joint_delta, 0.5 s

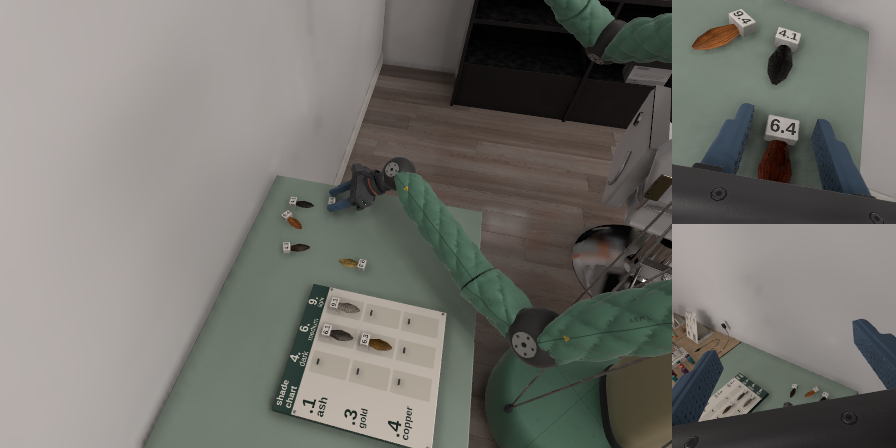R joints 24 53 6 113 -76 54 -21, 751 -421 579, 62 78 -9, 76 -63 -14, 110. L joints 30 0 -48 76 -27 -67 -115, 898 -111 18, 81 16 -56, 19 -98 0, 50. Torso joints 820. Base. Camera 647 667 916, 19 -60 -78, -96 -29 -1

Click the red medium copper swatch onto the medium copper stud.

L500501500501501499498450 B500500500
